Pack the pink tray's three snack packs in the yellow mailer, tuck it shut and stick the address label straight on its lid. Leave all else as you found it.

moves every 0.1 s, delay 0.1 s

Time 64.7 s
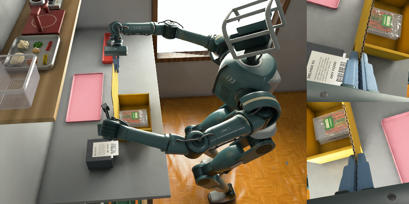C548 R453733506501579438400500499002e522707562 L457733418493579561599500512002e534706379

R506500500500511500500 L506500501500489500500
R509500499500516500500 L509499502500484500500
R511500499500518500500 L511499503500482500500
R512500498500519500500 L512499505500480500500
R512500497500520500500 L512500505500480500500
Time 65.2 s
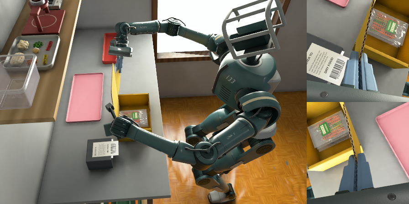C548 R457733505487578439402500520002e528708572 L460733418479579558594500533002e542708367

R511499496500520500500 L511500506500480499500
R511499495500520499500 L510499507500480499500
R510500494500520499500 L509500508500480499500
R510500493500520500500 L509500508500480500500
R510500492500520500500 L508500509500480500500
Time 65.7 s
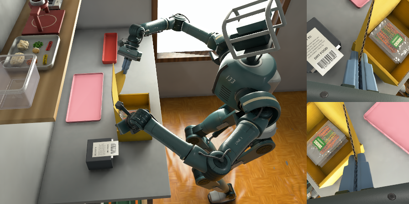C548 R462733503466579448416500555002e535706581 L466733421460579547576500565002e550707358

R509500491500519499500 L507499509500480499500e503487499
R508500491500519499500e497489496 L507500510500481499500e499488503
R507500490500519499500 L506500511500481500500
R507500489500520500500 L505500511500480500500
R506501489500520500500 L504500511500480500500
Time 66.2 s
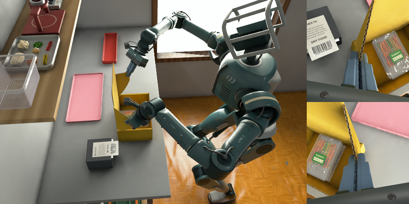C548 R467733499449579464442500582002e535702581 L470733426445578529547500588002e552702358

R506501489500519500500 L504500512500481500500
R505501489499519500500 L503500512500481500500
R506502488499519502500 L504502512500481502500
R507504488499518505500 L506504512500482505500
R509505489498517508500 L507505512501483508500
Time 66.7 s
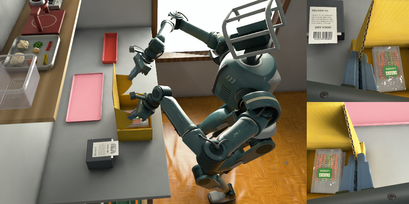C548 R470733493438577485476500597002e529698572 L472733432437577507511501599002e545698365

R511508490497515510500e491498482 L508507512501484510500
R512511493497512513500 L510510510501488513500e491502511
R513514495497508516500 L512513507501492516500
R513516497498504518500 L513515504500497518500
R512518499498501518500 L513516503499499519500
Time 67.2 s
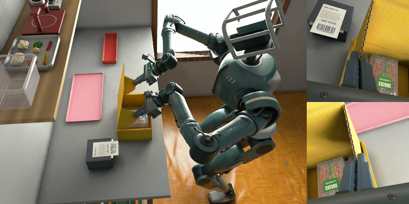C548 R476738489421561500502502600002e524699564 L477738437422561489485498599002e540699371

R510517500499499516500 L511515502499500517500
R508515500499499514500e496512494 L508514503499501514500e496510505
R508515498499500512500e494493485 L507514505500502513500e492481515
R507514497499499511500e494465470 L507514505500502511500e488448535
R506513498500499510513e496449456 L506514503499502509500e487436553
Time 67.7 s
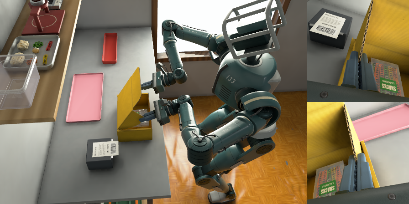C548 R481745489406535500502505600002e522704560 L483746437407535487485496599002e537703374

R503509500501498507500e499459462 L504510500499502506500e493452546
Re501480482 Le499478523
R498501501
hold
R502500500
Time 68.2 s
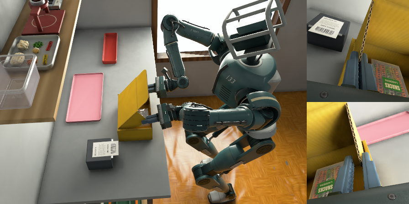C548 R483749489403524499501506600015e520689546 L484748438404523488486495599002e534684391

R507498500
R513494500
R517488500
R523480497e503488495
R528471493e505480489
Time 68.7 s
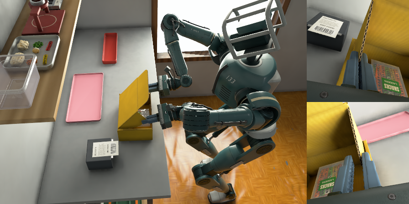C548 R487746489403524499500505600015e521688547 L484748438403524489487494599002e534684391

R525463490501499498500e513464491
R516456490502498494500e522458506
R509452492502497491500e527462523
R506452494502496489500e528470533
R506451495502495488500e526480535
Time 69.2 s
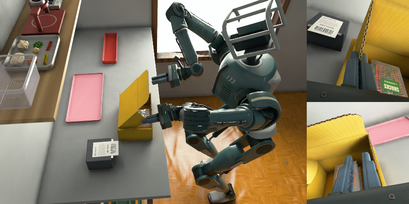C548 R498726485405532497498504600015e529671548 L484748438403523489487494599002e534684391

R506450495503495488500e522487531
R502457495503494487500e518491523 L499502499499499499500
R495466493503493485500e513494516
R486481492503493484500e503502508
R478498490504493484500e493509500
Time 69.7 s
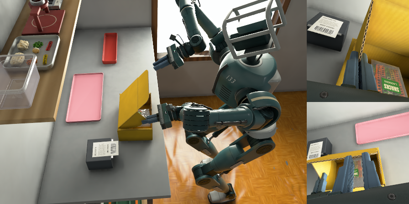C548 R499703482416554490488501599015e540663562 L484748438403523489487494599002e534684391

R472514490504493484500e486514495
R468523490504493485500e483517491
R470524491503494487500e484516490
R477519493502495490500
R486511496501497494500
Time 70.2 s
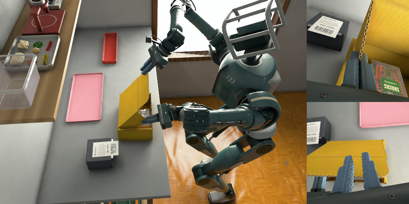C548 R485709477437576485476500597015e534670559 L484748438403523489487494599002e534684391

R494505498
hold
R500500500500500500500
hold
hold
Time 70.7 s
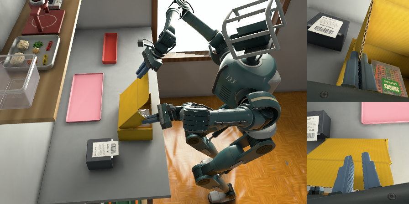C548 R481712476442580484473500596015e532672558 L484748438403523489487494599002e534684391

R507504500501500499500
R518510499503499497500
R523516498505496496500
R521522498506493495500
R517526499507491494500
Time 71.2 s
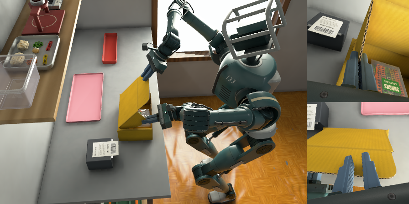C548 R489716475446583486470497595015e532672557 L484748438403523489487494599002e534684391

R512529499507490493500
R509531498507490492500
R507529498507490493500
R506525499506492494500
R505519500505494496500e496504497
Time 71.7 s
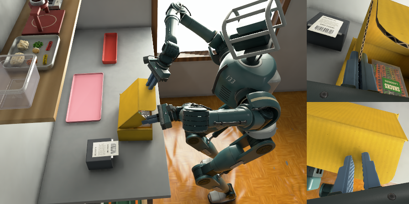C548 R494730474459590488452490587015e528678556 L484749438403523489487494599002e534684391

R501507501503495498500e499499498
R496490500502496499540 L499500499500499499513
R490475499503494500540
R487465496505489500540
R489470494507486500540 L503499501
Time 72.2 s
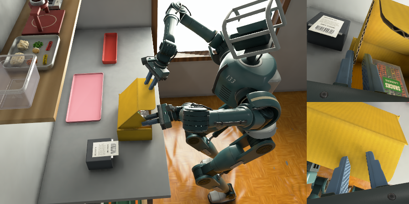C548 R492725474461591489443486581032e528676555 L484749437404524488486494599015e534684391

R493484493507485500536 L507498501
R495495494507485500500 L514495502
R495499495507486500500 L521491502
R495500494507486501500 L518484491501501495500
R496500493507486501500 L509477475503503489500e540468454
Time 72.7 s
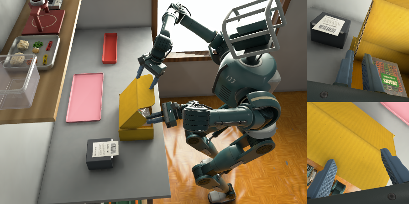C548 R488719471465593491422476558072e527674548 L491745437404527489487494599015e537681388

R496500493508486501500 L499476466505505484500e558473435
R495500494508486500500 L492480466506505483500e561494432
R495500494507486500500 L481488474507506483500e547514445
R495500495507486500500 L469497481507506483500e526523465
R495500495507486501500 L460506488506506482500e505522484
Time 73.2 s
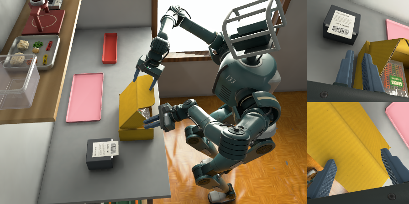C548 R486718468467594494411471535072e526674543 L486737423415552501493487599015e559677361

R494501495507486501500 L454513492506506482500
R494501494507485500500 L453516496506506482500
R495500495507486500500 L454517499506505483515
R496500496506488501500 L457518506506505483500
R496500496505490501500 L463520515506506483500
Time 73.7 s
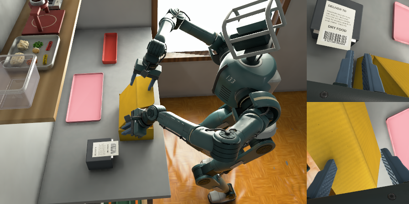C548 R484718465468595498405468506072e525675538 L462743420436576516496477597019e554683363

R497500497503494500500 L470523527506506483500
L477527536506506482500
L483528544506506483500
L487527548505505486500
L492523544504503490500
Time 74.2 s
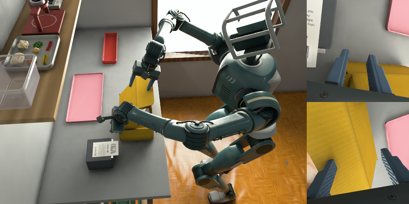C548 R483718464468595499405468498072e524675535 L449756437465588531498467594030e534695382

L497518535
L500511521501500499500
L500504508500500500500
hold
hold
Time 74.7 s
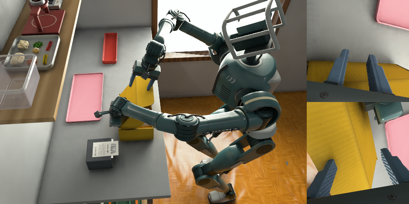C548 R483718464468595499405468498072e524675535 L447762449472590534497464593030e528702396

R501502501 L501500500
R504507504500498500500 L505502500500500498500
R507513507500497500500 L509503501500500495500
R510520505500498499500 L512505502500500493500
R511525501501499497500 L511504502500500493500
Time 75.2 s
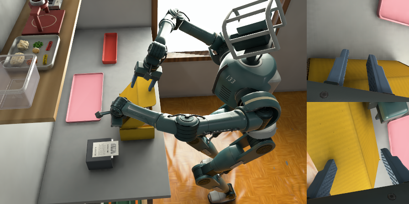C548 R485722466468595498405468496072e524676538 L450763450476591534496464593030e528702395

R508530498501500495500 L507503501
R503532498500500495500
R496528499
R491522499e497507498
R487517499500500501500e498505497
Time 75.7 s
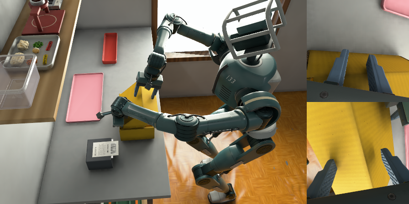C548 R487736466475597498403474495073e521682539 L452764450480592534494465593030e528703396

R486514499500500503500
R488512499500500504500
R492512500500500505500
R497516500
R502520501
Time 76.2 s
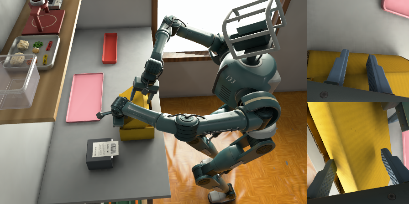C548 R483743465470595498405470495073e520685538 L452764450480592534494465593030e528703396

R504521501
R505519501
R505518501500500497500
R506516500500500494527
R507511500500501492500
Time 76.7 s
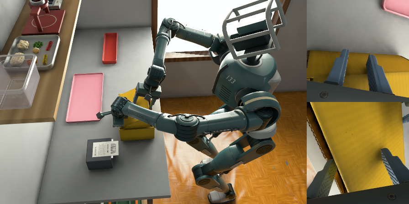C548 R485752465471596498404471495073e519689539 L452764450480592534494465593030e528703396

R508507501501500492500
R508506501
R509507501500500498500
R508510500
R505513500 L500500500
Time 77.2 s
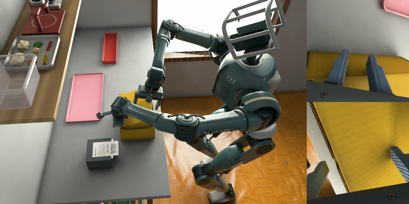C548 R490755466478598499403478495101e519691539 L453764450480592534494465593030e528703396

R504516500
R503517500
R501515500
R500512500
R499507499
